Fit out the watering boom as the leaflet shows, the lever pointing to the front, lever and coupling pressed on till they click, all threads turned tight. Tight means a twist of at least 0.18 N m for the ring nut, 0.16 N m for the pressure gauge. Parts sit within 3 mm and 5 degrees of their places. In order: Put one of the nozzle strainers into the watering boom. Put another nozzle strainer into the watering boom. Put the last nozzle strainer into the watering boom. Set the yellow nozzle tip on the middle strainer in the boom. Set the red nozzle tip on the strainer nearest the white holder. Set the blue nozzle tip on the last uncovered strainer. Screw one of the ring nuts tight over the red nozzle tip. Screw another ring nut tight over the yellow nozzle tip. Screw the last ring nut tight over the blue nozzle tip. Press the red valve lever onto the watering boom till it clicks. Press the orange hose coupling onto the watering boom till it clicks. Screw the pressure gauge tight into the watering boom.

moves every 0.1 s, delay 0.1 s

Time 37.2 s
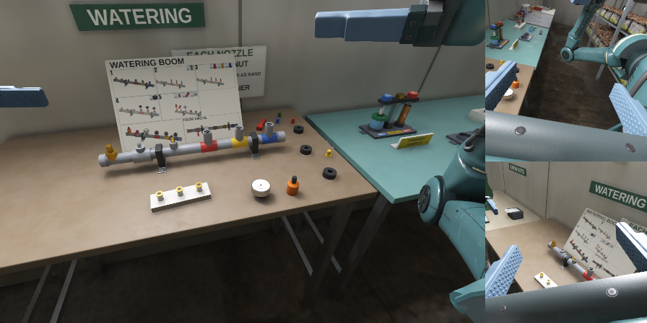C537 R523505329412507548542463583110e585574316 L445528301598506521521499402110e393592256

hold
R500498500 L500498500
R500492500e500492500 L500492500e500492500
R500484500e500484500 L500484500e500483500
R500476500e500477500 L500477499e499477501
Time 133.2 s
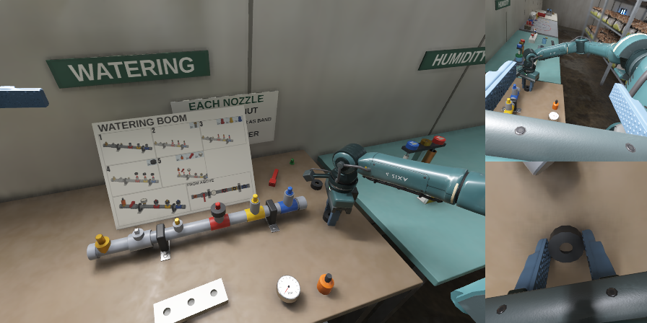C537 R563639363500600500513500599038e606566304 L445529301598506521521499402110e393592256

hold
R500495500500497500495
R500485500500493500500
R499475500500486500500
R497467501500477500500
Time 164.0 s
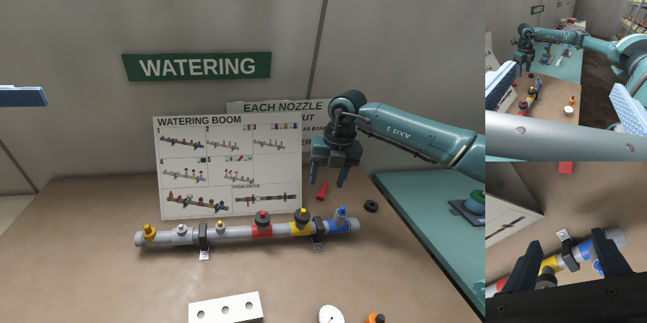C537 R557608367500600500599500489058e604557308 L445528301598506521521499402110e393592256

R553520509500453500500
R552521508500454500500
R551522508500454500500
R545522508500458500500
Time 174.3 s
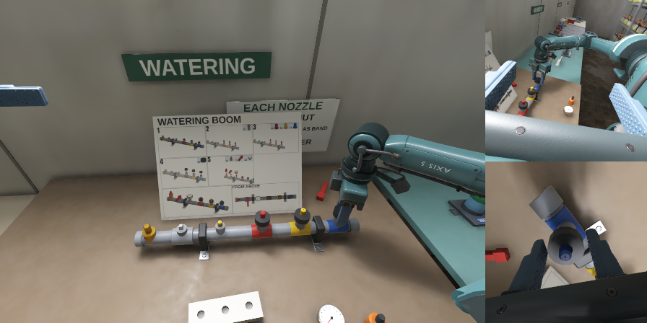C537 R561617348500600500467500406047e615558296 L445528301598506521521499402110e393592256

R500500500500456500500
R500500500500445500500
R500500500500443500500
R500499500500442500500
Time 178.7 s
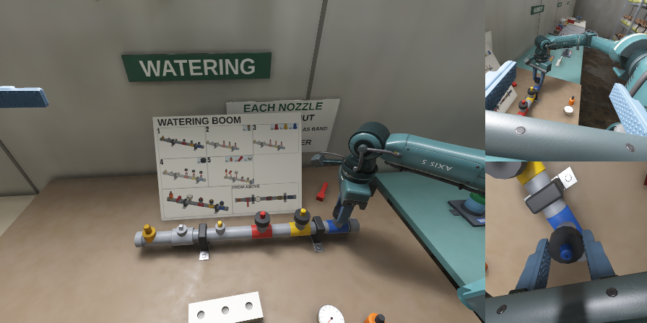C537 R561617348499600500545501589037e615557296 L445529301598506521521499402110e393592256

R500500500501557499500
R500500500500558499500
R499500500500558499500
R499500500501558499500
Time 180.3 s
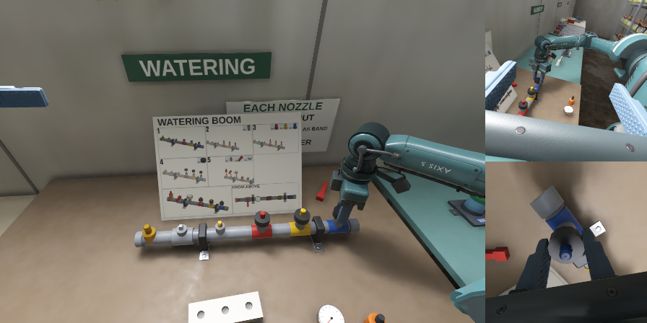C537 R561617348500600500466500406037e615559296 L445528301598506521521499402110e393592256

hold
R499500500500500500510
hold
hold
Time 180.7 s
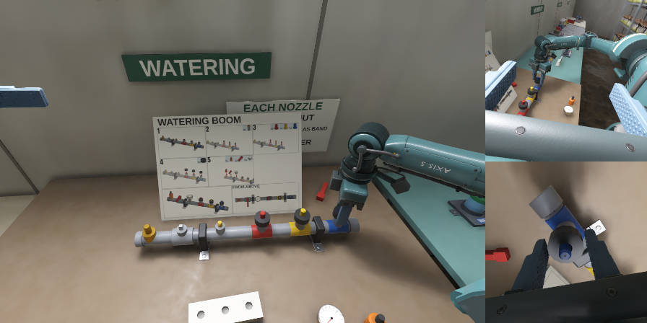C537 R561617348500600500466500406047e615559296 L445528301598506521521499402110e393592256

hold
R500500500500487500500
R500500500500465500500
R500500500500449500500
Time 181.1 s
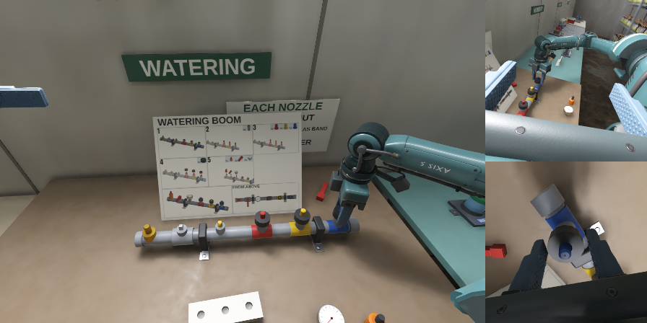C537 R561617348500600500478500402047e615559296 L445528301598506521521499402110e393592256

R500500500500443500500
R500500500500442500500
R500500500500443500500e501495500
R500500500500442500500
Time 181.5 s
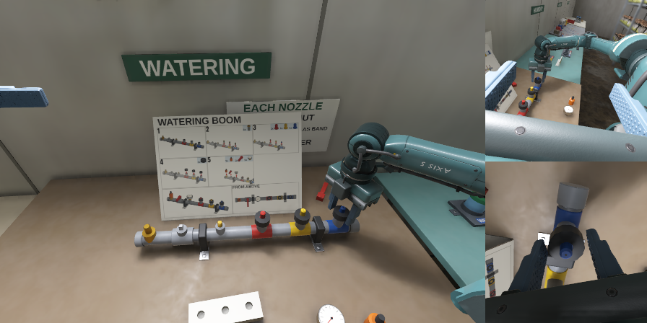C537 R561617348500600500564500423047e615558296 L445528301598506521521499402110e393592256

R500500500500442500500
R500501500499442500500
R501500500499442500500
R500500500500442501500
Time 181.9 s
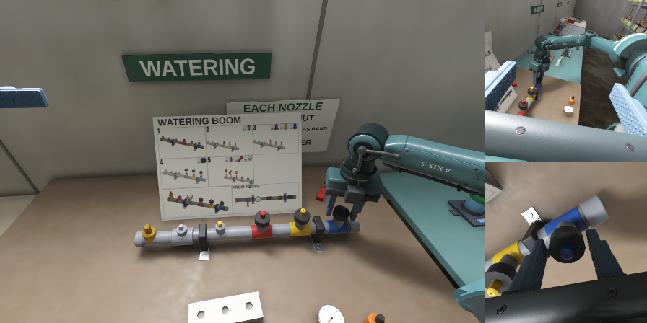C537 R561617348500600500600500497047e615558296 L445529301598506521521499402110e393592256

R500500500500442501500
R500500500500443500500
R500500500500443500500
R500500500500442500500
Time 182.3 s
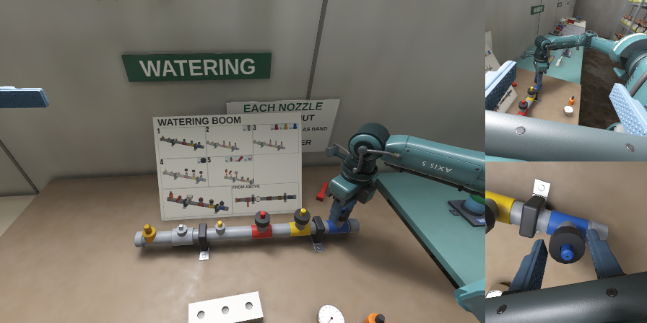C537 R561617348500600500577500564047e615558296 L445529301598506521521499402110e393592256

R500500500500442500500
R500500500500442500500
R500500500499442500500e500497501
R500500500499442500500
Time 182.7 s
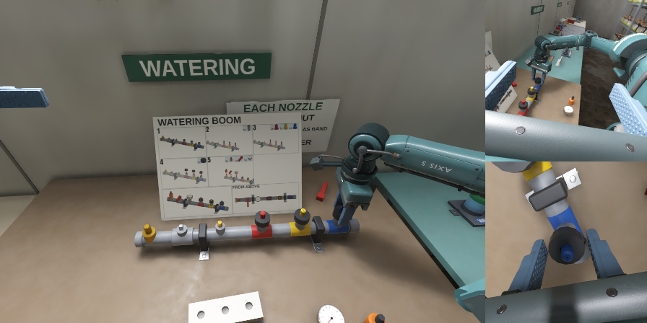C537 R561617348500600500504500600047e615558296 L445529301598506521521499402110e393592256

R500500501500442500500
R500500500500442500500
R500500500500443500500
R501500500499442500500
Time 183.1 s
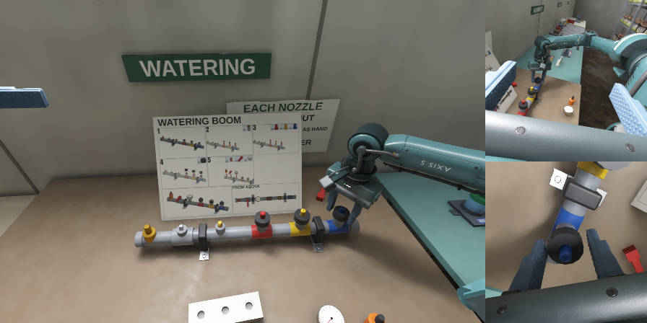C537 R561617348500600500428500570047e615557297 L445529301598506521521499402110e393592256

R501500500499442500500
R500500500500454500500
R500500500500477500500
R500500500
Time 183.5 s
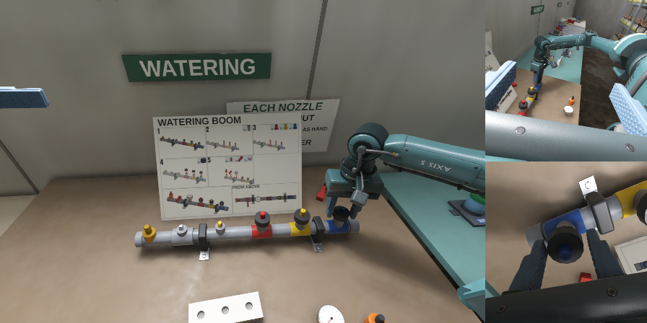C537 R561617348500600500400500505047e615557297 L445529301598506521521499402110e393592256

hold
hold
R500500500500500500486
hold
hold
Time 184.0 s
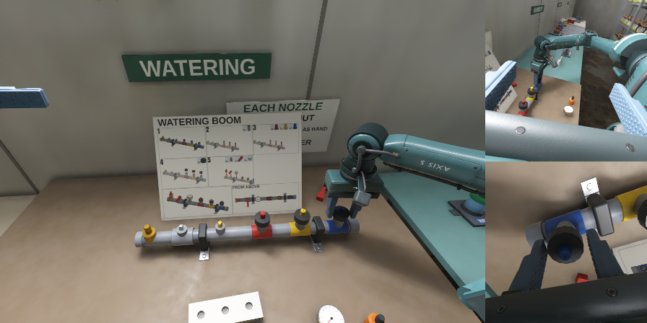C537 R561617348501600500400501504044e615557297 L445529301598506521521499402110e393592256

hold
hold
R499500500500500500495
R499500500500512500500
R499500500500535500500
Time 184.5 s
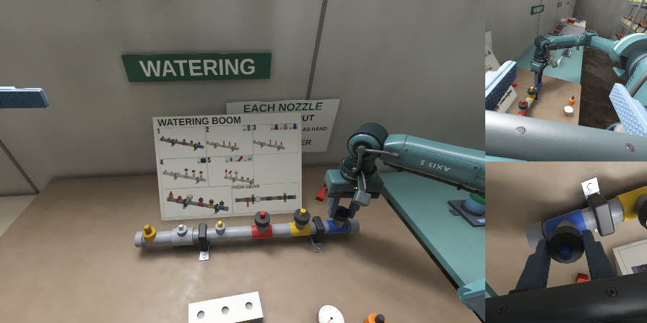C537 R561617348501600500400501506037e615557297 L445529301598506521521499402110e393592256

R499500500500552500500e501497500
R499500500501558500500
R499500500501558500500
R499500500501558500500
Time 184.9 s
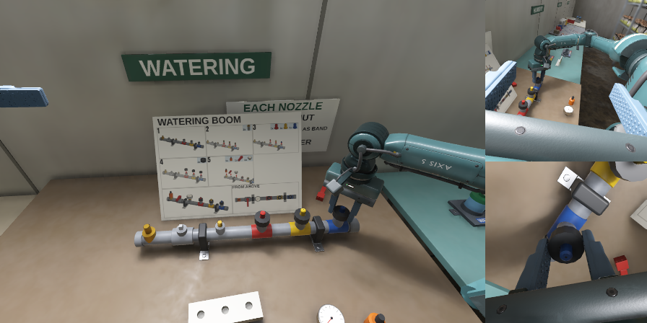C537 R561617348500600500429500570037e615556297 L445528301598506521521499402110e393592256

R499500500500558500500
R499500500501558500500
R499500500501558500500
R499500500501558500500
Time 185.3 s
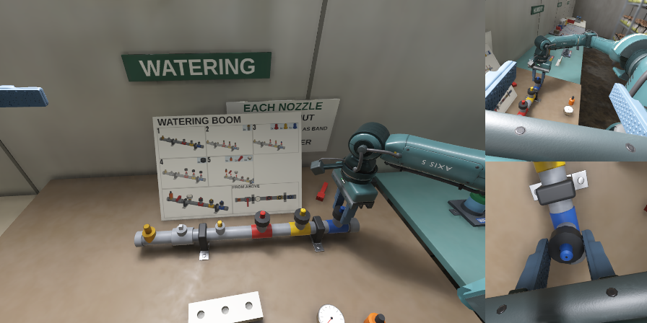C537 R561617348500600499505501600037e615557296 L445528301598506521521499402110e393592256

R499500500501558499500
R499500500501558499500
R499500500501557499500
R499500500501558499500e500497501
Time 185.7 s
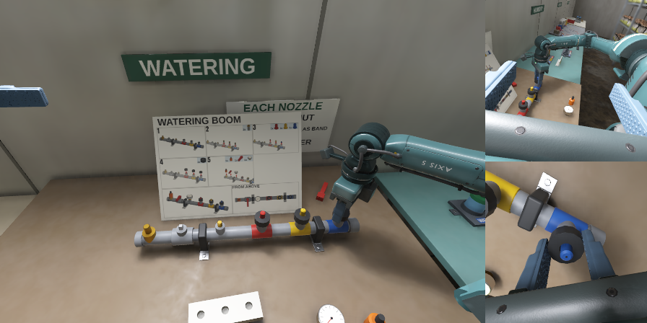C537 R561617348499600500583501556037e615558296 L445528301598506521521499402110e393592256

R499500500501558499500
R499500500501558499500
R499500500501558499500
R499500500500558499500
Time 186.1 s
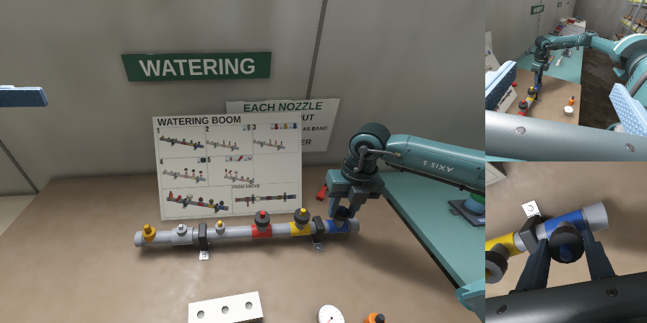C537 R561617348499600500597501475037e615557296 L445528301598506521521499402110e393592256

R499500500500558499500
R499500500500558499500
R499500500500558499500
R499500500500558499500
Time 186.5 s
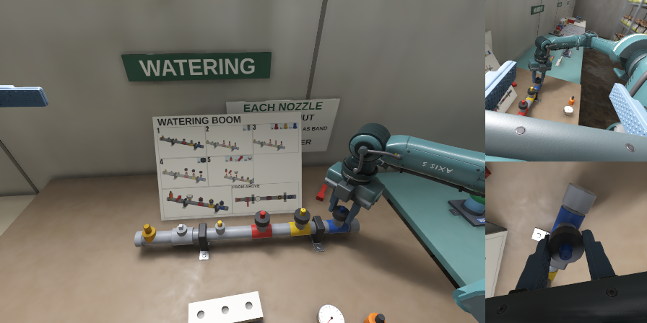C537 R561617348500600501556501417037e615558296 L445528301598506521521499402110e393592256

R499500500500558499500
R499500500500558500500
R499500500500545500500e499497502
R499500500500524500500
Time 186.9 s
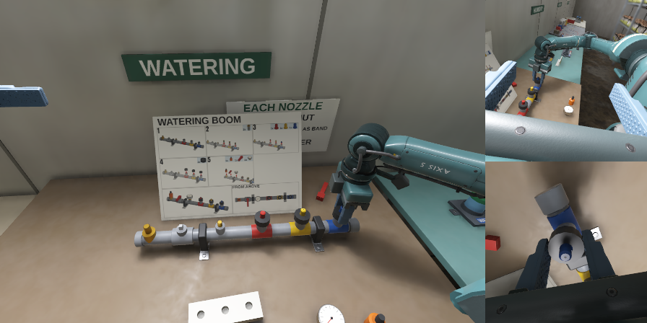C537 R561617348501600500477501403037e615559296 L445528301598506521521499402110e393592256

hold
hold
hold
R499500500500499500510
hold
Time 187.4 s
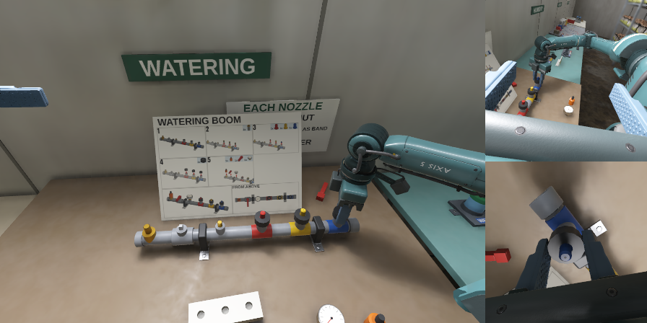C537 R561618348501600500465501406037e615558296 L445528301598506521521499402110e393592256

hold
hold
R501500500500489500500
R501500500500468500500
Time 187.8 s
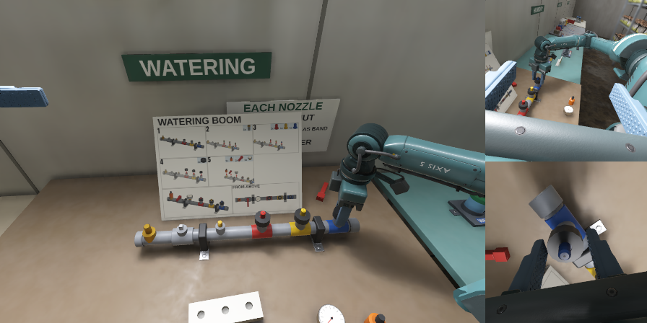C537 R561617348501600500466501406047e615558296 L445528301598506521521499402110e393592256

R500500500499452500500
R500500500499448500500
R500500500500447501500
R500500500500447501500
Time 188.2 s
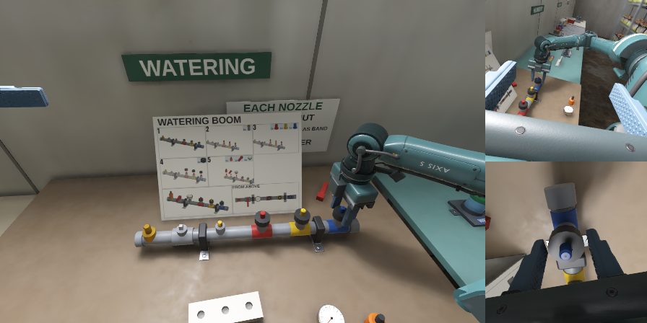C537 R561617348501600500523500403047e615558296 L445528301598506521521499402110e393592256

R500500500500447500500
R500500500500447500500
R500500500500447500500
R500500500500446500500
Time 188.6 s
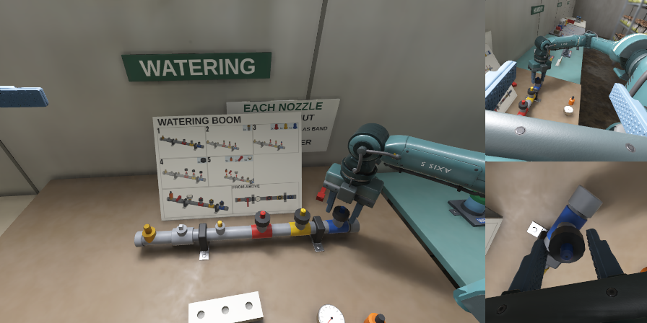C537 R561617348500600500584500446047e615558296 L445528301598506521521499402110e393592256

R500500500500446500500
R500500500500446500500
R500500500500447500500
R500500500500447500500
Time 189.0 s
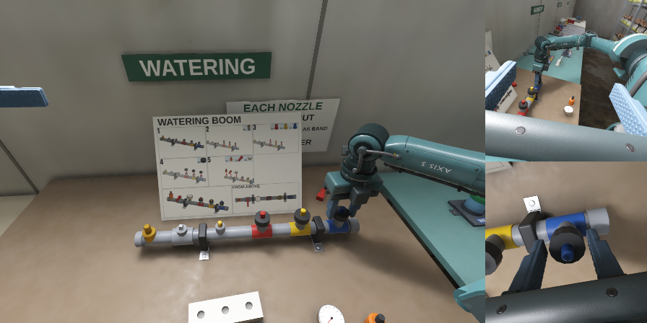C537 R561618348500600500595500530047e615558296 L445528301598506521521499402110e393592256

R500500500499447500500
R500500500499447500500e500497501
R500500500500447500500
R501500500500447500500
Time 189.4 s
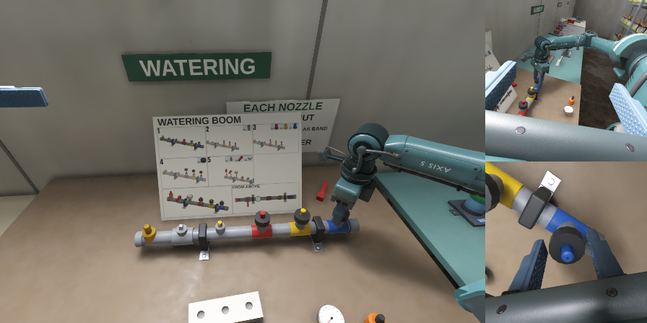C537 R561618348500600500547500588047e615557296 L445528301598506521521499402110e393592256

R501500500500447500500
R500500500499446500500
R500500500499446500500
R500500500500447501500
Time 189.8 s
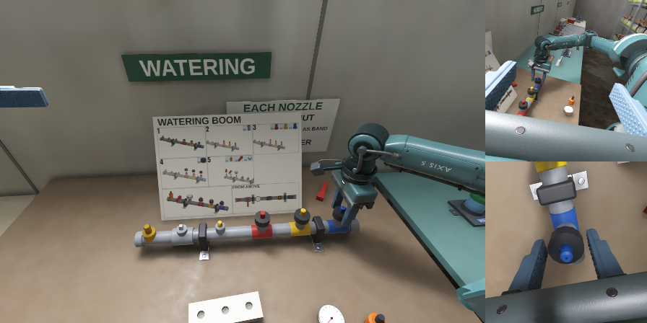C537 R561618348500600500482500598047e615557296 L445528301598506521521499402110e393592256

R500500500500447501500
R500500500500446500500
R500500500500458500500
R500500500500479500500
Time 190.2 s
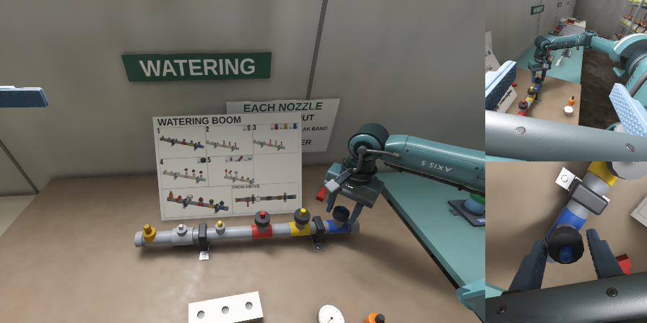C537 R561618348500600500414500551047e615557296 L445528301598506521521499402110e393592256

hold
hold
R500500500500500500481
hold
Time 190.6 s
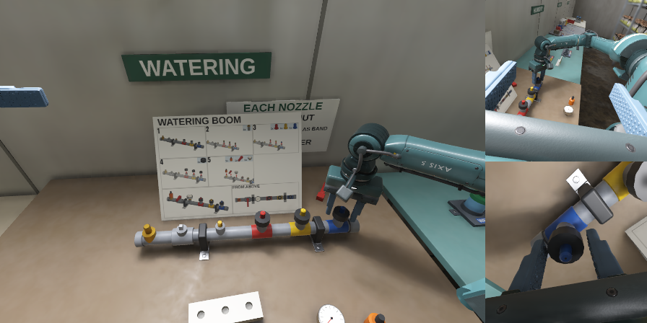C537 R561618348500600500409500541047e615557296 L445528301598506521521499402110e393592256

hold
hold
R499500500500504500500
R499500500500522500500e500497501
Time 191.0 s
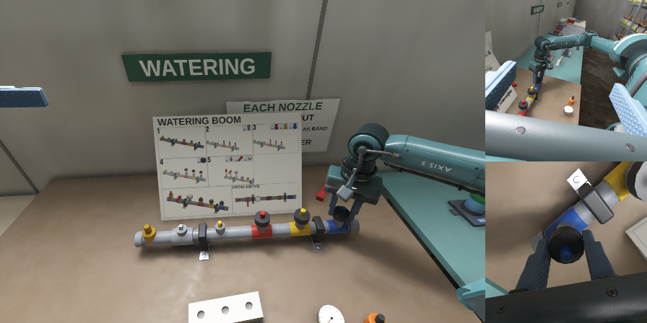C537 R561618348500600500409500541037e615557296 L445528301598506521521499402110e393592256

R499500500500542500500
R499500500500553500500
R500500500500555500500
R499500500500555500500
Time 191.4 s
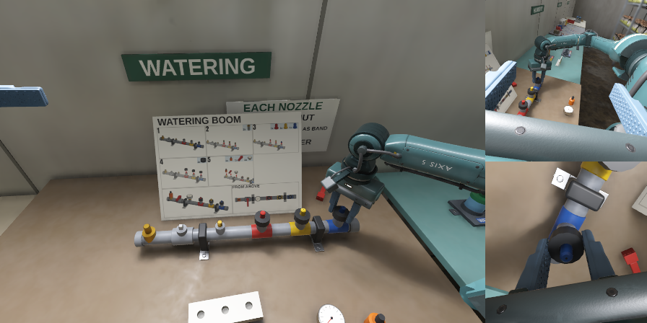C537 R561617348500600500448500586037e615556296 L445528301598506521521499402110e393592256

R499500500500555500500
R499500500500554500500
R499500500500555499500
R499500500500555499500
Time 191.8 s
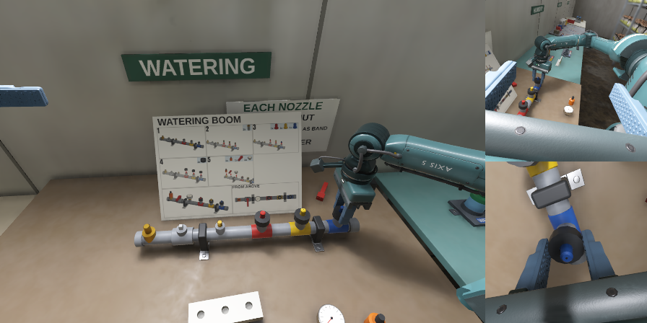C537 R561617348499600500515500599037e615557296 L445528301598506521521499402110e393592256

R499500500500555499500
R499500500501555499500e500499500
R499500500501555499500
R499500500501555499500
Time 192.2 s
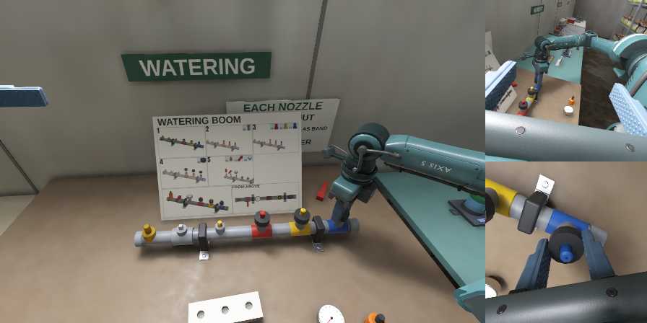C537 R561618348499600500586501550037e615557296 L445528301598506521521499402110e393592256

R499500500501555499500
R499500500500555499500
R499500500500554499500
R499500500500555499500
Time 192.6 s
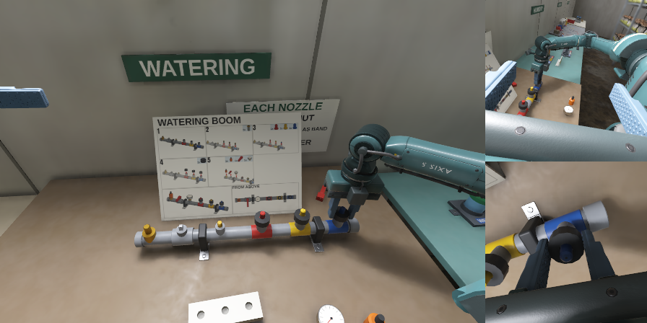C537 R561618348499600500599501483037e615558296 L445529301598506521521499402110e393592256

R499500500500555499500e499499502
R499500500500555499500
R499500500500554499500
R499500500499549499500
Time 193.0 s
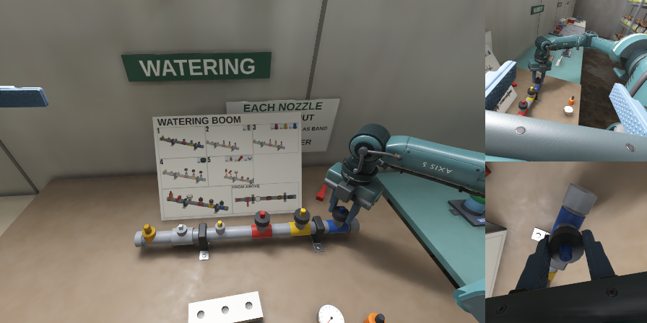C537 R561618348499600501557501418037e615558296 L445528301598506521521500402110e393592256

R499500500499545499500
R499500500500541500500
R500500500500536500500
R501500500500528500500
